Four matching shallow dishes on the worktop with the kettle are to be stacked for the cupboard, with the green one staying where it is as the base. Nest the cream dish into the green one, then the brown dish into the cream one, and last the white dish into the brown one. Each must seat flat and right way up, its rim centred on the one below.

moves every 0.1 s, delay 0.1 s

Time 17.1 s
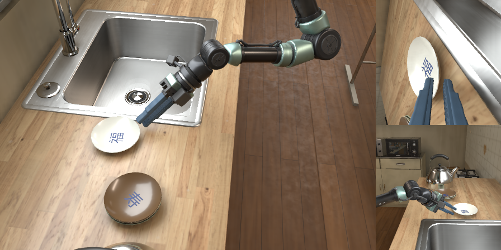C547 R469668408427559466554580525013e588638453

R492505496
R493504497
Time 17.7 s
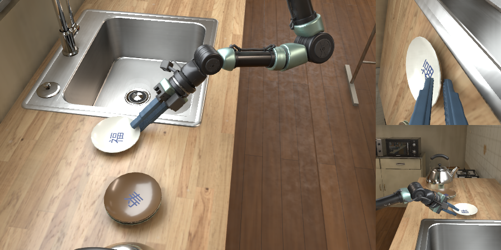C547 R466670407427559466554581525013e584640452

hold
hold
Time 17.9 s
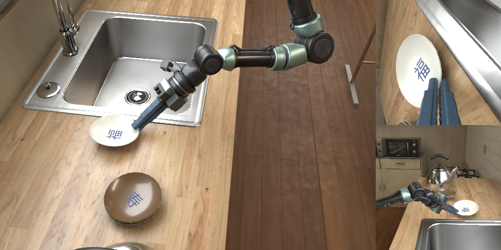C547 R466670407427559466554580525002e584640452

hold
hold
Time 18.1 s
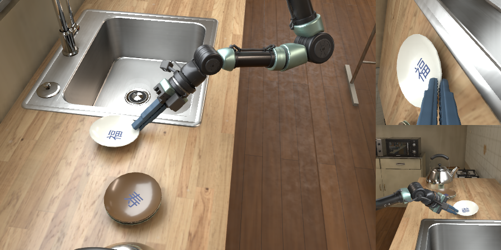C547 R466670407427560466554580525002e584640452

R501492496500499500500
R503483491501498500500
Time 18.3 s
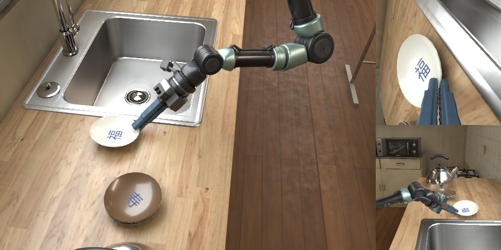C547 R466670407428560466554580525002e584640452

R505477481502495499500
R508476471504492498500
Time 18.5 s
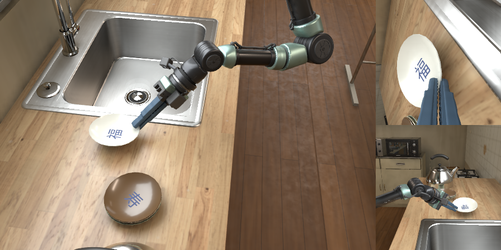C547 R467665404429560465554580528002e583640451

R512478462505489497500
R515483456506487496500
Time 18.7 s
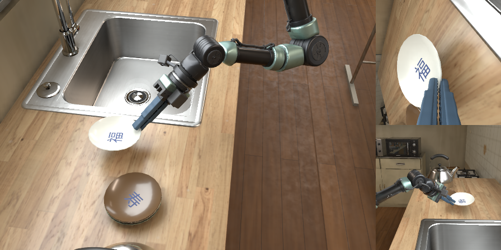C547 R469660397432563462553577534002e580641450

R516489453507485495500
R516493451507485495500e480494472
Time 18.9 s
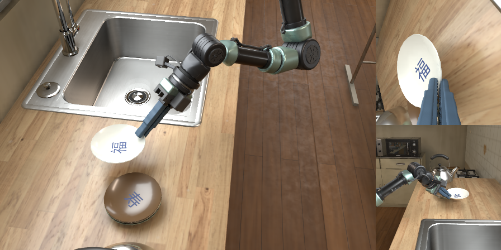C547 R473657387439568459552573544002e574642447

R516497454506486496500e490487468
R514499458505487497500
